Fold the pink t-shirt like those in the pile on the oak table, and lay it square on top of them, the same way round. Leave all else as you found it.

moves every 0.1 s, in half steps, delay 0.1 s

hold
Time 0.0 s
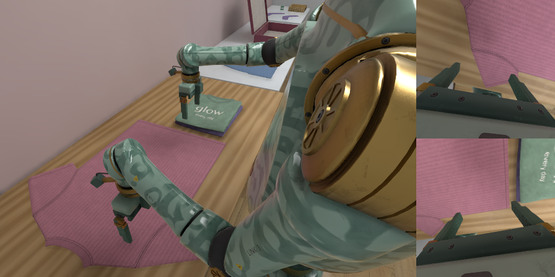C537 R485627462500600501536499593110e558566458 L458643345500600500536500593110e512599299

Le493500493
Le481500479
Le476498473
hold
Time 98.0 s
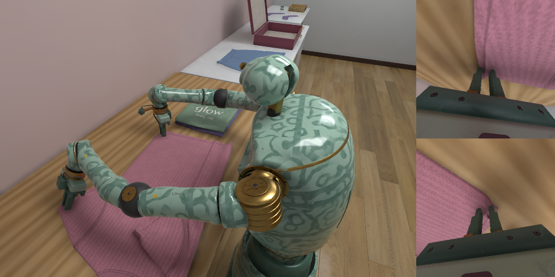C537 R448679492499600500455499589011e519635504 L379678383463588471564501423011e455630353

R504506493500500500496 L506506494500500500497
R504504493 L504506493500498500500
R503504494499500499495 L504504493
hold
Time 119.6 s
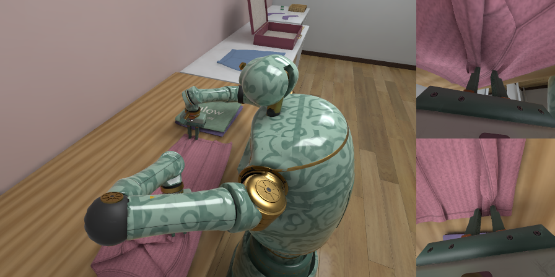C537 R486677483500600501403500523022e546637520 L480675356512588455596500527024e457597316

R527498493 L516500504
R524498493499500499503 L516500504
R521498495499500499503 L514496503500500500497
R518496495500500500497 L511494503
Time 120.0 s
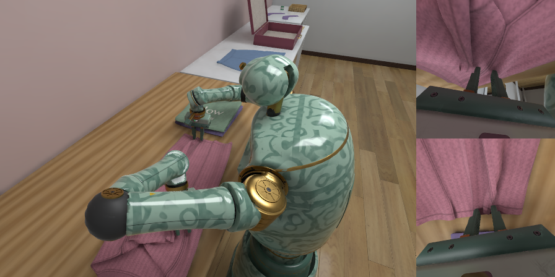C537 R492677481500600500403500523025e549636522 L484674357512588455596500527024e456597318

R517488494 L510486501
R515482496 L510476501
R513476498 L507470501
R510474498500500500504 L506470500500500500504
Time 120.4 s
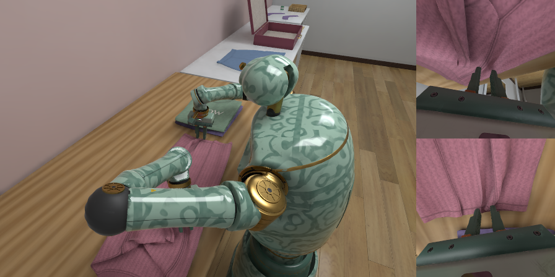C537 R495674480500600501403500523022e551634523 L486671357512589455596500527021e457594319

R504474499 L503472500503500500500
R503476497500500500504 L500476500507500501500
R501476499 L499476499509500503500
R503476500 L496476499509500503504
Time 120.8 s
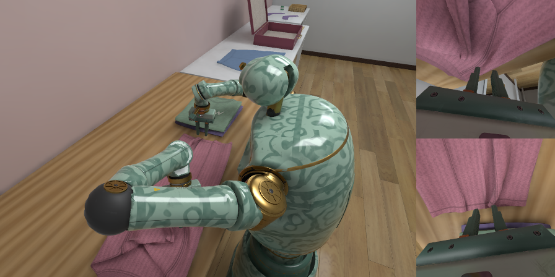C537 R496669480500600501403499523028e551631524 L486665357512590458596500527025e459590317

R503478500 L496478499507500501500
R501480499499500499503 L494482497506500500500
R500482500 L494486497504500501500
R500486500500500500500 L496488499
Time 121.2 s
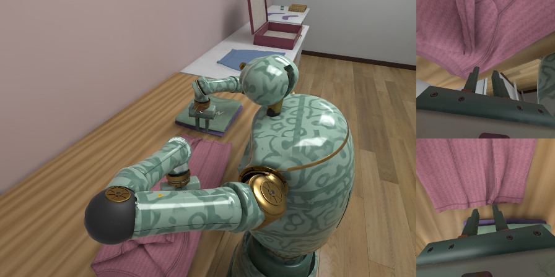C537 R496664480500600500403500523031e550627525 L484661357511592463596500527029e462588311

L499492499501500501500e501506493
Le500508497
hold
hold
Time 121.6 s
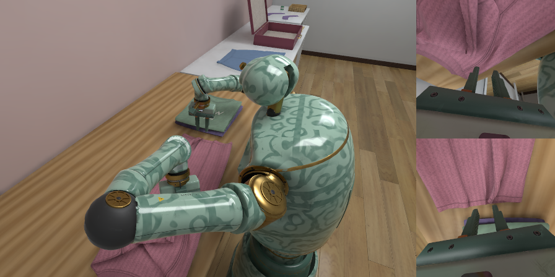C537 R496663480500600500403500523031e550626525 L484660357510593464596500527029e462588309

R503496500 L501498499
R503488500e503484500 L501490499e506484500
R501476499e507460498 L501478499e513462501
R501462499501500501500e511440497 L503464500e518446501
